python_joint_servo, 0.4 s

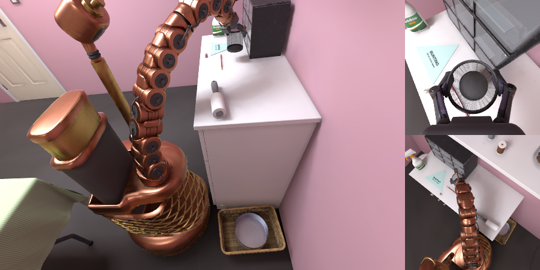R joints -45 9 1 9 9 25 165, 499 497 980, 35 60 -72, 86 -51 0, 78. Torso joints 207. Camera 409 -482 1323, -12 67 -73, 99 3 -13
arm.servo_j([-0.792, 0.154, 0.024, 0.153, 0.157, 0.442, 2.887])
arm.gripper.move(0.078)
torso.move(0.207)

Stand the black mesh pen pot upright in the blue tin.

arm.servo_j([-0.789, 0.152, 0.024, 0.146, 0.158, 0.453, 2.890])
arm.gripper.move(0.069)
